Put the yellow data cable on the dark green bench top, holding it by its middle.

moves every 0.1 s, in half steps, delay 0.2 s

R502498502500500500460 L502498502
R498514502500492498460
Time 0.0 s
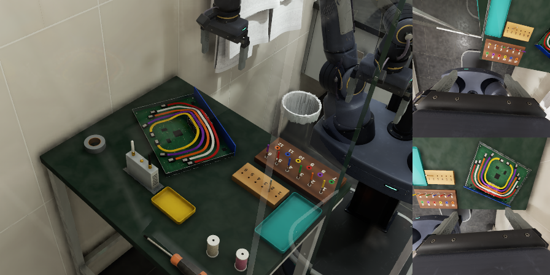C544 R519690523500600500420500560110e588637560 L606685469500600500420500560110e684633466

R491538504499480496460
R482558503499470496500 L504500499
R478568504499466494460
R477570506499464494460
R477572508499464494460
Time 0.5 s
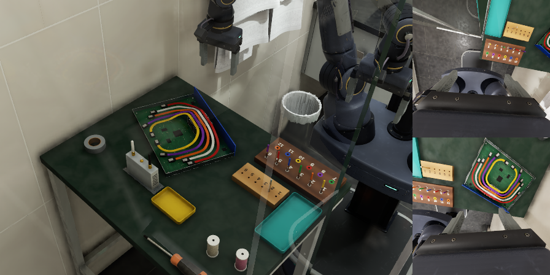C544 R515701524504600500410504543066e583638557 L606685469500600500420500560110e684633466

R477574506499462494461
R477572506499462494500
R477570506499464494500
R479570506499464494500
R479568506499464496500
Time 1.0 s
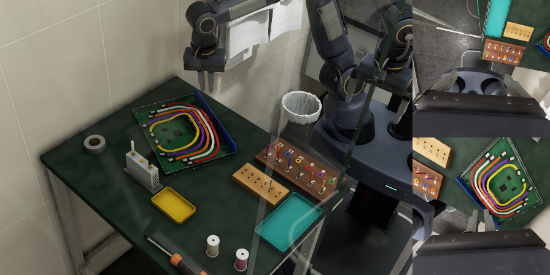C544 R507723526511599502401511506012e572642553 L606685469500600500420500560110e684633466

R479566506499462496500
R481558506499464494500
R482556503499464494500
R484550503499466494500
R487544505499466494500
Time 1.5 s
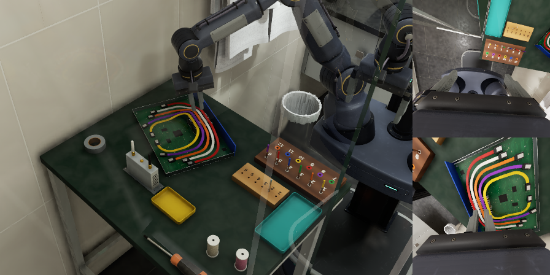C544 R501741527516599506406517472012e560650549 L606685469500600500420500560110e684633466

R493528503500476498500
R498510502500490500500
R502500500
hold
hold
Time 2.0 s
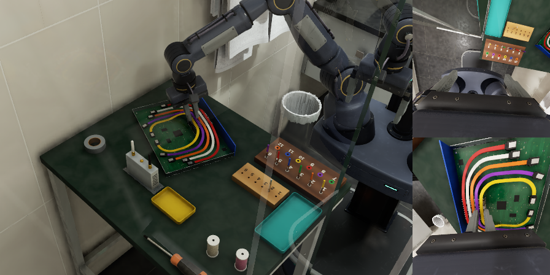C544 R499746527517598508411519459012e555654548 L606685469500600500420500560110e684633466

hold
hold
R504494501
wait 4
R502502502
R502506502
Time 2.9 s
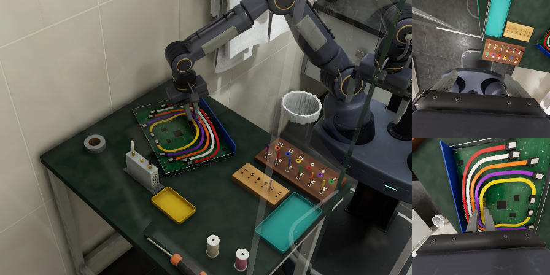C544 R500746528517598508411519459012e555653548 L606685469500600500420500560110e684633466

R502506502
R504506501
R504506501
R502506502502502500500
R502506500
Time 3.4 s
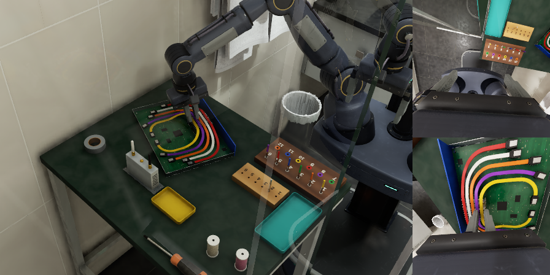C544 R500748528517598508411519459012e555654548 L606685469500600500420500560110e684633466

R502504500
R502504500
R502506500
R502506500
R502504502
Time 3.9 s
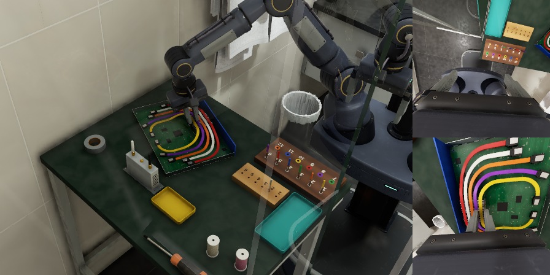C544 R500750528518598508411520460012e554655548 L606685469500600500420500560110e684633466

R504504501
R504504499
R502498500
hold
hold
hold
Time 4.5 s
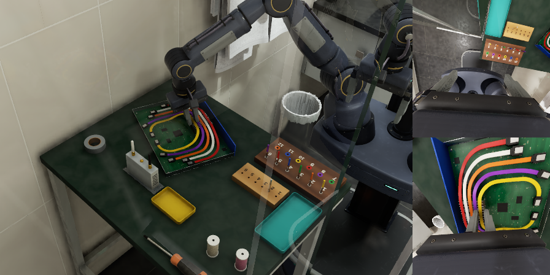C544 R500751528518598508410520460012e553655548 L606685469500600500420500560110e684633466

hold
hold
R504498501498500502488
hold
R504498499500500500500
R502498500
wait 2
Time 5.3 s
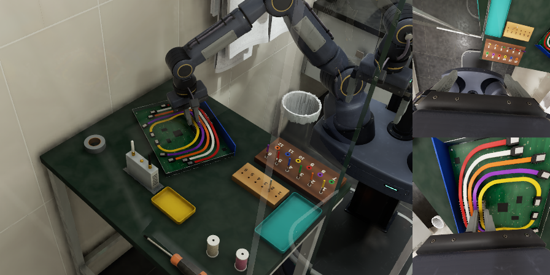C544 R500751528517598508410519460003e554655548 L606685469500600500420500560110e684633466

hold
hold
R498476500
R493450497
R484428493498498502500
R473420489
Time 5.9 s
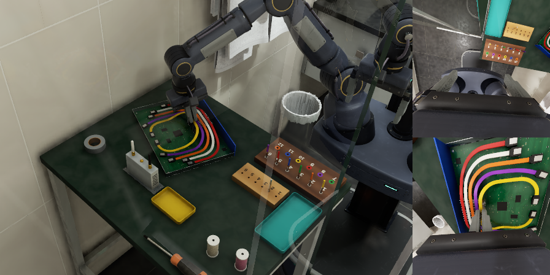C544 R499746527517598508410519460003e555654548 L606685469500600500420500560110e684633466

R462416481498500502500
R450418475
R443422470500500502500
R441430466500500502500
R449444469498500502500
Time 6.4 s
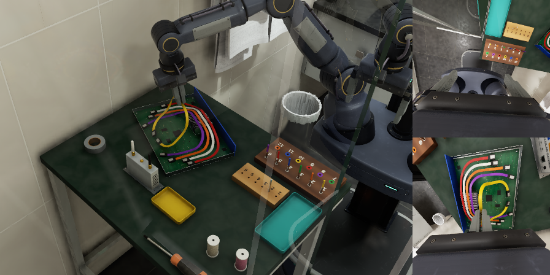C544 R487724522515599507410517459003e552656544 L606685469500600500420500560110e684633466

R465460478498500502500
R484478489
hold
R502498500
hold
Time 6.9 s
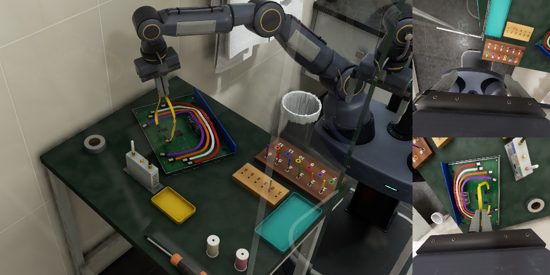C544 R479715517514599506410516459003e545664537 L606685469500600500420500560110e684633466

hold
hold
hold
hold
hold
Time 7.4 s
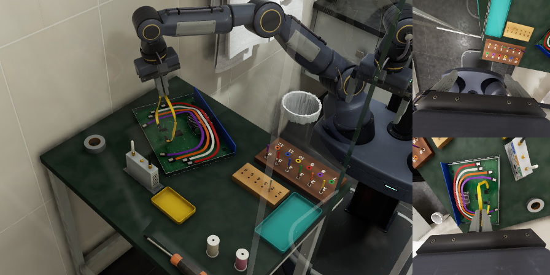C544 R479715517514599506410516459003e545664537 L606685469500600500420500560110e684633466

R507470493500502500500
R511442482500504500500
R518434466500508500500
R524448455500512500500
R531462437500518500500
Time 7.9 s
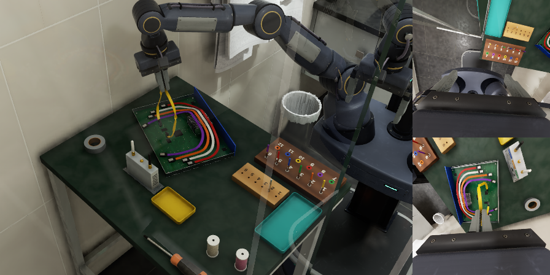C544 R480706513515599506409516462003e545665534 L606685469500600500420500560110e684633466

R538474422500522498500e512496453
R542486411500524498500e517494450
R547494402500526498500e518494454
R549498401500526498500e515498459
R548498397500528498500e512504455
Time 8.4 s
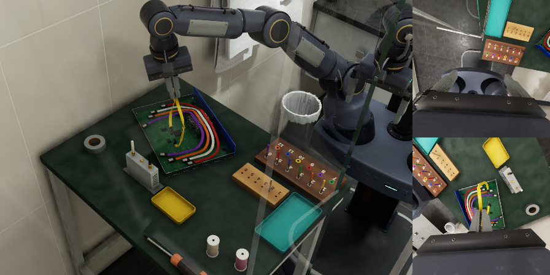C544 R490701492516599503403517481003e549663523 L606685469500600500420500560110e684633466

R546498398500528498500
R546500400500526498500
R545508406500524498500
R541518417500522500500
R534536431500520500500
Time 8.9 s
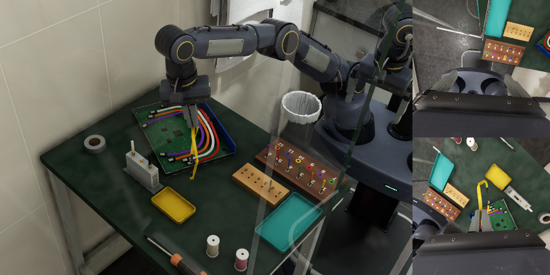C544 R503702463518598499402518508003e552665510 L606685469500600500420500560110e684633466

R528552444500516498500
R522564463498510498500
R522568477498506500500
R540558484
R563550486
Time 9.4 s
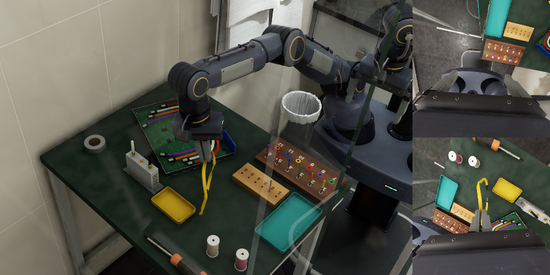C544 R509716451519598497404519518003e555664507 L606685469500600500420500560110e684633466

R579548485
R585552486
R583562484
R573570486
R561576490
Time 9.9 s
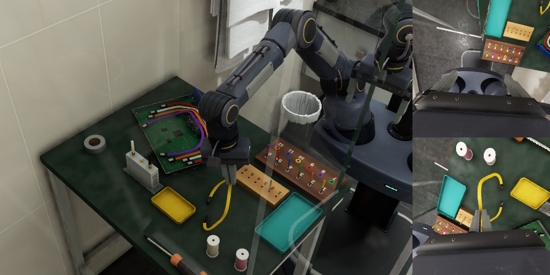C544 R528732447518598496403519518003e562655511 L606685469500600500420500560110e684633466

R550576493
R532568496
R522562496
R510548498
R506538501
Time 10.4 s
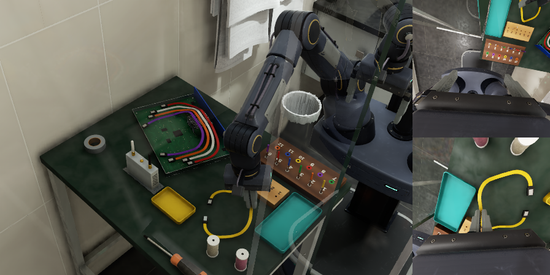C544 R540751445519598496404519518003e562657508 L606685469500600500420500560110e684633466

R502520502
hold
hold
hold
R502498502500500500519
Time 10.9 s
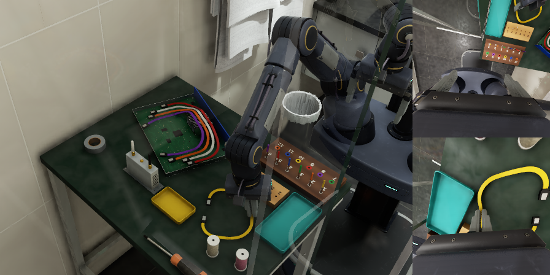C544 R540757445519598496404519518003e561658507 L606685469500600500420500560110e684633466

hold
hold
hold
R502496500
R502478500
R502454502
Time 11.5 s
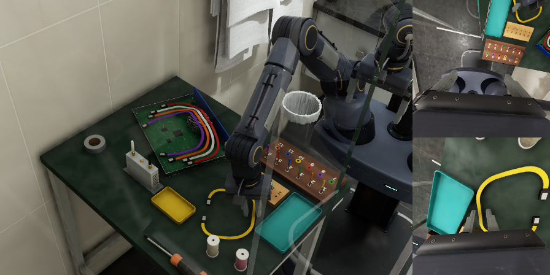C544 R540757445519598496404519518022e561658507 L606685469500600500420500560110e684633466

R505432507
R511416514
R521408525
R527406534
R527416534
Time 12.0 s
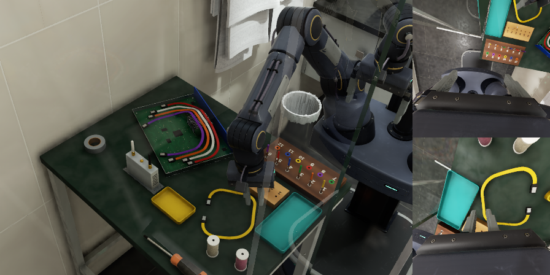C544 R542741447519598496404519518022e566651514 L606685469500600500420500560110e684633466

R524426528
R516452519
hold
hold
R502500500
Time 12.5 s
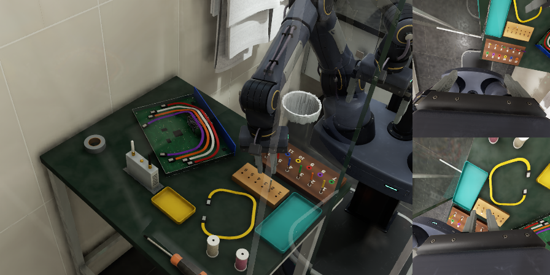C544 R547723454519598496404519518022e571644523 L606685469500600500420500560110e684633466

hold
R502498502
hold
hold
hold
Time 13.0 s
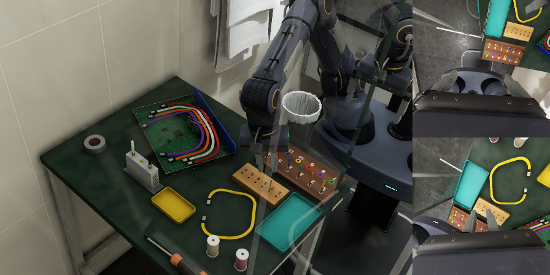C544 R547723454519598496404519518022e571644523 L606685469500600500420500560110e684633466

hold
hold
hold
hold
hold
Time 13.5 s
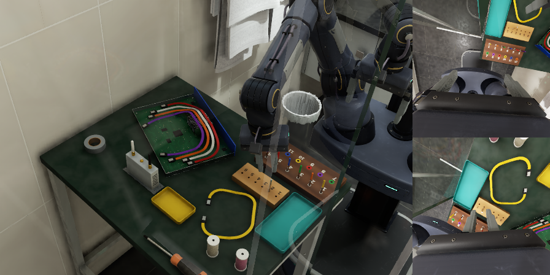C544 R547723454519598496404519518022e571644523 L606685469500600500420500560110e684633466

done
